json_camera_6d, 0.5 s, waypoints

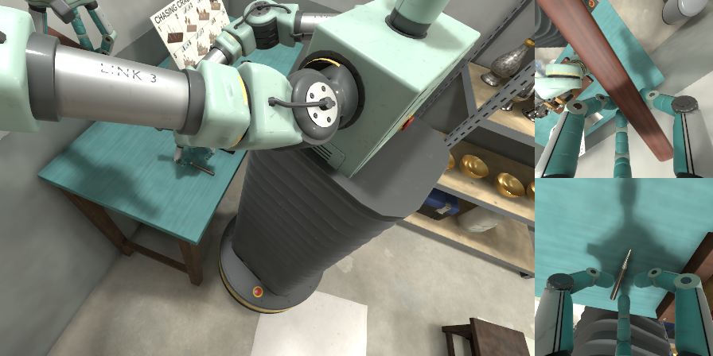R -231 -64 816, -11 59 80, 59 -61 53, 30, tips 0 -23 132, 20 12 133, -19 11 133. L -320 -220 458, -18 53 83, -52 66 -54, 27, tips 0 33 147, 11 -11 142, -11 -11 143. Base. Camera 1522, 18 -53 -83
{"right": {"position": [-0.231, -0.064, 0.816], "rotation": [-0.799, -0.533, 0.280, 0.592, -0.610, 0.527], "gripper": 0.030, "thumb": [0.000, -0.023, 0.132], "index": [0.020, 0.012, 0.133], "middle": [-0.019, 0.011, 0.133]}, "left": {"position": [-0.320, -0.220, 0.458], "rotation": [0.837, 0.524, -0.158, -0.518, 0.664, -0.539], "gripper": 0.027, "thumb": [0.000, 0.033, 0.147], "index": [0.011, -0.011, 0.142], "middle": [-0.011, -0.011, 0.143]}, "base": [0.000, 0.000, 0.000]}

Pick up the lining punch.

{"right": {"position": [-0.225, -0.063, 0.809], "rotation": [-0.104, -0.806, 0.583, 0.980, 0.017, 0.199], "gripper": 0.030, "thumb": [0.000, -0.023, 0.132], "index": [0.020, 0.012, 0.133], "middle": [-0.019, 0.011, 0.133]}, "left": {"position": [-0.352, -0.195, 0.433], "rotation": [0.836, 0.526, -0.155, -0.517, 0.662, -0.543], "gripper": 0.011, "thumb": [0.000, 0.002, 0.132], "index": [0.015, 0.007, 0.138], "middle": [-0.013, 0.009, 0.138]}, "base": [0.000, 0.000, 0.000]}
